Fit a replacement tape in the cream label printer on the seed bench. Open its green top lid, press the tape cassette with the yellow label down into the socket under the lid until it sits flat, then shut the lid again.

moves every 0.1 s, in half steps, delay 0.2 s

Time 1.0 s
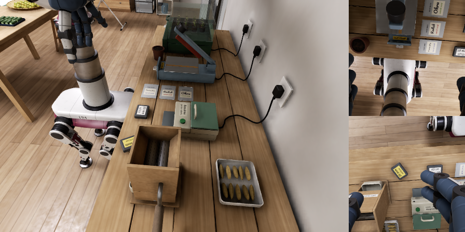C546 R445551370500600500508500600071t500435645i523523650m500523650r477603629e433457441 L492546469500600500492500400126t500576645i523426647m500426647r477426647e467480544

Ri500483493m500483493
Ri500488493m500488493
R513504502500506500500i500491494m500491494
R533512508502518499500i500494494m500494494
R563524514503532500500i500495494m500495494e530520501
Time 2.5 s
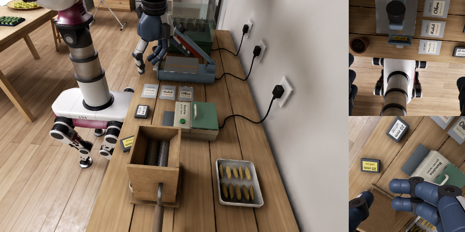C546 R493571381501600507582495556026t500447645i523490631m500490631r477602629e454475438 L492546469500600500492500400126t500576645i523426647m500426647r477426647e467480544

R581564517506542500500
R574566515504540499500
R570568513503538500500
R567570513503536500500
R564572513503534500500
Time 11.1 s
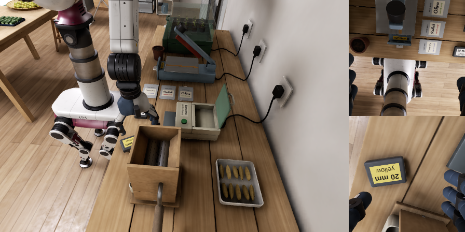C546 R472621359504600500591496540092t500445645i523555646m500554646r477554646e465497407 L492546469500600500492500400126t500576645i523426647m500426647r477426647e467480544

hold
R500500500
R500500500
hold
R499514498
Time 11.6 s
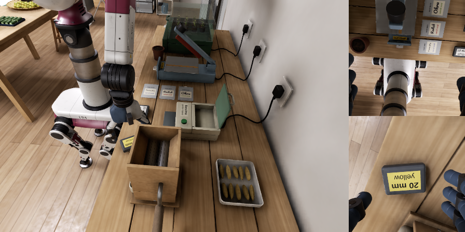C546 R467626358500600500590500544092t500445645i523555646m500554646r477554646e465502402 L492546469500600500492500400126t500576645i523426647m500426647r477426647e467480544

R497530500
R497540500
R498542501
R498538501
R500530500e500520484
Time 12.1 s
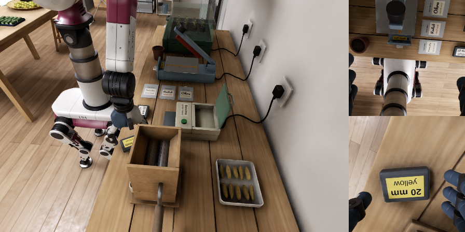C546 R466632358500600500590500544092t500445645i523555646m500554646r477554646e466506400 L492546469500600500492500400126t500576645i523426647m500426647r477426647e467480544

R500516500e498508489
Re499502496
R500500500
hold
Rt500502500i500496500m500496500r500496500
Rt500511500i500488500m500488500r500488500
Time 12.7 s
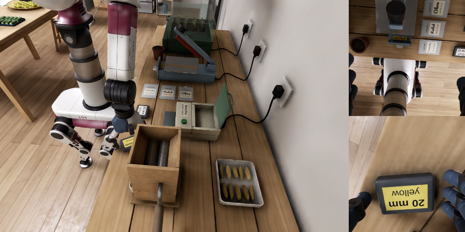C546 R466638358500600500590500544092t500445645i523555646m500554646r477554646e466510397 L492546469500600500492500400126t500576645i523426647m500426647r477426647e467480544

Ri500487500m500487500r500488500
Rt500509500i500488500m500487500r500488500
Rt500506500i500495500m500495500r500495500
Rt500496500i500499500m500499500r500499500
Rt500503501i500498500m500498500r500498500
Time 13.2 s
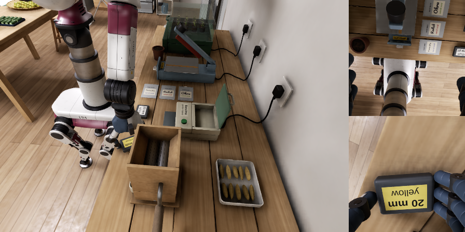C546 R466638358500600500590500544072t500452645i523542646m500542646r477542647e466510397 L492546469500600500492500400126t500576645i523426647m500426647r477426647e467480544

Rt500511500i500495500m500494500r500495500
R500498500t500514500i500493500r500494500
R500482500t500515499i500489499m500490499r500490499
R507462502501498502500t500516499
R528440510501484502500
R552428521500470500500
R572428528500460500500
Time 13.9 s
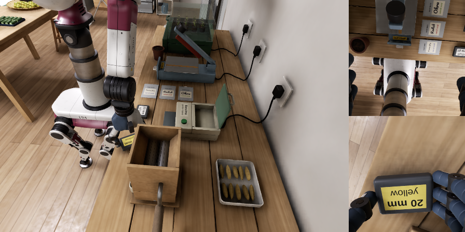C546 R467634358500600500590500544070t500453645i523540647m500540646r477540647e466508400 L492546469500600500492500400126t500576645i523426647m500426647r477426647e467480544

R586434531500458500500e504472563
R594448535500458500500e505486554
R600458535500456500500e507500547
R602472538500456500500
R605480538500458500500
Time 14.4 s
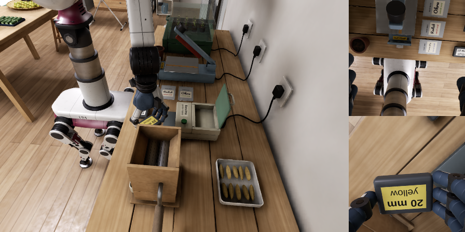C546 R486616366500600500569500572070t500453645i523540647m500540646r477540647e467499416 L492546469500600500492500400126t500576645i523426647m500426647r477426647e467479544

R607490537502458499500
R607496537502456499500
R605508538502456499500
R602518538502458499500
R583522528500466497500
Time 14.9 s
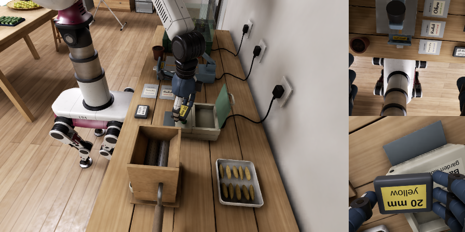C546 R515611376499600500534500594070t500453645i523540647m500540646r477540647e471508424 L492546469500600500492500400126t500576645i523426647m500426647r477426647e467480544

R558520518500476497500
R530512511
hold
R502500499
hold
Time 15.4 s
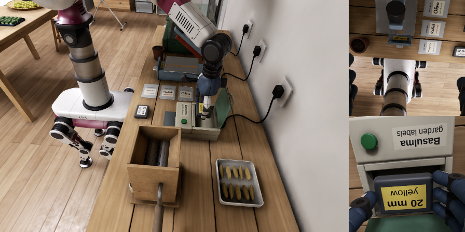C546 R534616383499600500508500600070t500453645i523540647m500540646r477540647e473523420 L492546469500600500492500400126t500576645i523426647m500426647r477426647e467480544

R502502499500498500500
R507512499
R514524498499498498500
R513534497
R509538498
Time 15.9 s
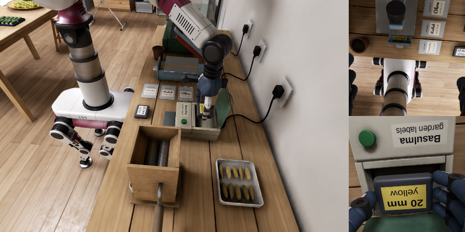C546 R535617383499600500507500600070t500453645i523540647m500540646r477540647e473525419 L492546469500600500492500400126t500576645i523426647m500426647r477426647e467480544

R504538499
R502534499
R500526500
R500516500
R500508500
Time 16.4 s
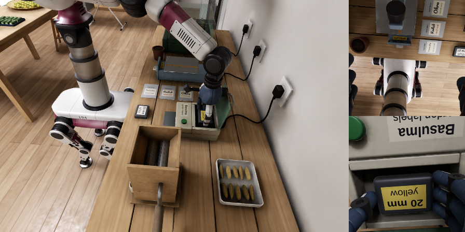C546 R537626383500600500506500600070t500453645i523540647m500540646r477540647e473535416 L492546469500600500492500400126t500576645i523426647m500426647r477426647e467480544

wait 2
R500502500t500513499i500492500m500493500r500493500
Rt500505500i500497500m500497500r500497500
R500500500t500499500i500501500m500501500r500501500
R500496500t500498500i500502500m500502500r500502500
R500478500t500497500i500503500m500503500r500503500
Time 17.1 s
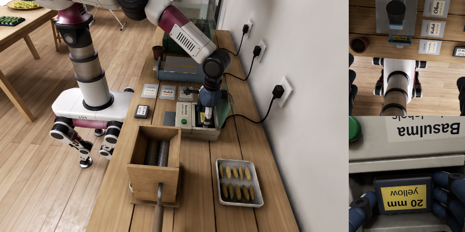C546 R537628383500600500506500600071t500452645i523541647m500541647r477541647e472536415 L492546469500600500492500400126t500576645i523426647m500426647r477426647e467480544

R500456500500498497500t500496500i500504500m500504500r500504500e505452512
R501430502501498489500t500495500i500508500m500508500r500508500e503414524
R500412500499500477500t500499500e496382532 Le500500500
R500398500497500469500i500504500e483364536
R503394500497500463500e472368522
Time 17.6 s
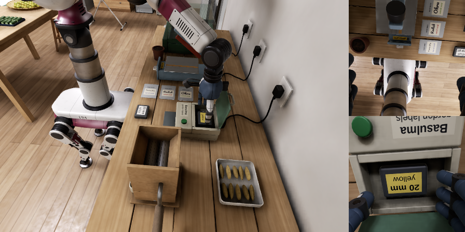C546 R537617383507600500506499600083t500447645i523547647m500547647r477547647e473526418 L492546469500600500492500400126t500576645i523426647m500426647r477426647e467480544

R517400498498500462500e466390506
R537416497498502464500e471424491
R564450495498500470500e490478482
R583480494497500476500
R587502493499500480500
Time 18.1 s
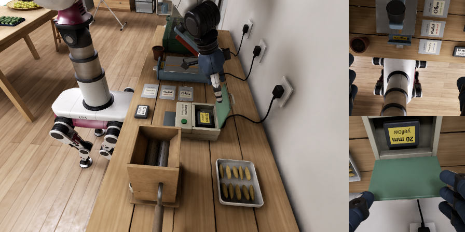C546 R542593382537593498506500600085t500448645i523549647m500550647r477550647e466495422 L492546469500600500492500400126t500576645i523426647m500426647r477426647e467480544

R578510496500500484500
R543528497501500489500
R504544499
R469534501500500500500
R446516505501500507500
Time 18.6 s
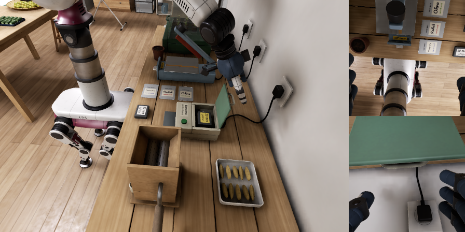C546 R561594381552585497506500600085t500448645i523549647m500550647r477550647e470506418 L492546469500600500492500400126t500576645i523426647m500426647r477426647e467480544

R434508507500500516500e491464508
R433514505500500524500
R439526503501500528500
R443536502502500530500
R450544501504500529500
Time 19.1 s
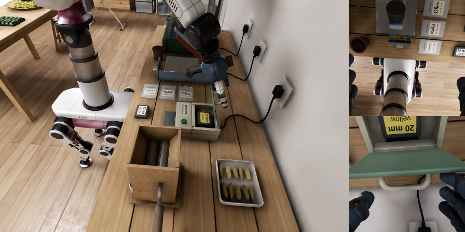C546 R546599382541591497506501600085t500448645i523550647m500550647r477550647e468500419 L492546469500600500492500400126t500576645i523426647m500426647r477426647e467480544

R459548501502500527500
R470550502500500524500
R479548503500500521500
R486542502502500517500
R490536501502500514500
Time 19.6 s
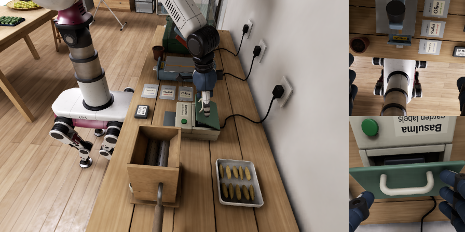C546 R534611383518598499506500600085t500448645i523550647m500550647r477550647e471508423 L492546469500600500492500400126t500576645i523426647m500426647r477426647e467480544

R493528498501500510500
R497522500501500507500
R498518501500500506500
R500516500
R500516500500500503500
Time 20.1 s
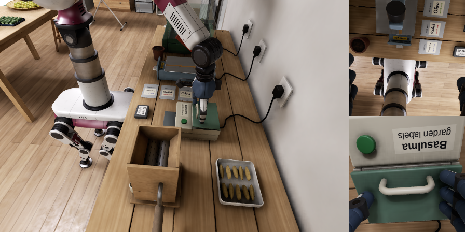C546 R532619383507600500506500600085t500448645i523549647m500550647r477550647e473519422 L492546469500600500492500400126t500576645i523426647m500426647r477426647e467480544

R497518500i500501500
R497516500
Ri500501501
R498512501
hold
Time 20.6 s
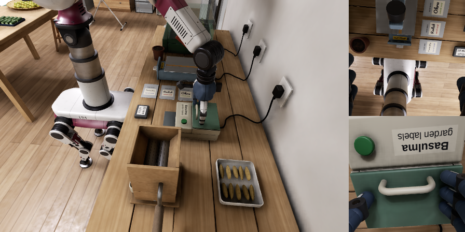C546 R532621383505600500506499600085t500448645i523550646m500550647r477550647e473522421 L492546469500600500492500400126t500576645i523426647m500426647r477426647e467480544

R498508501t500497500i500505502m500504500r500504500
R498492501t500486499i500514501m500512500r500512500
R498472501i500517500m500512500r500512500
R493446501t500491500e493446514 Le500500500
R479430503i500502500e489428515
R462426502499500498500i500498500
